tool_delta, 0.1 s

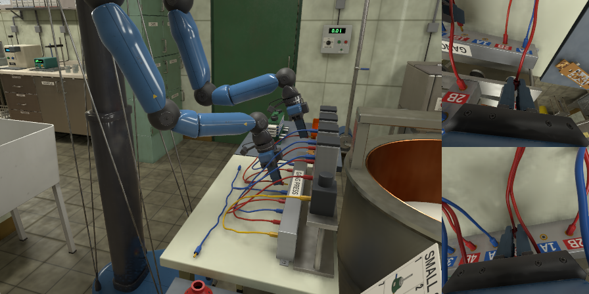R 202 527 1000, 35 93 -11, 30 -1 95, 11. L 317 399 1140, 36 93 -12, 30 0 95, 11. Base. Camera 584, 0 37 93, 100 0 0

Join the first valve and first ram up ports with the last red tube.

R501502502500500500489 L500499500500500500489 B500500500
